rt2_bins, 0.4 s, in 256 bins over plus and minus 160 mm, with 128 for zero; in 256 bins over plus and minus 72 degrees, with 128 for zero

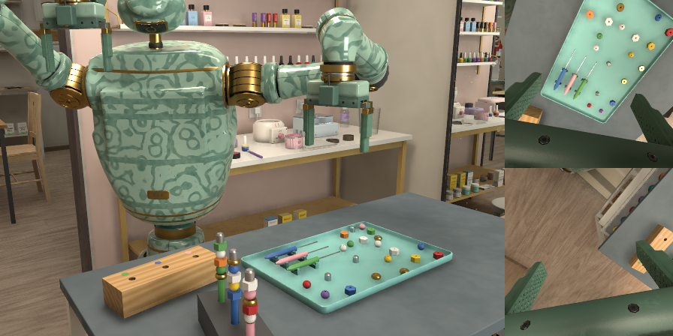R 403 -74 389, 0 0 -100, 0 100 0, 110. L 426 448 236, -1 0 -100, 54 84 -1, 110. Base. Camera 1378 374 410, -97 -9 -23, -9 100 -1

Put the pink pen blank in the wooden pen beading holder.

0 128 128 128 128 128 128 0 126 165 110 128 128 105 0 128 128 128
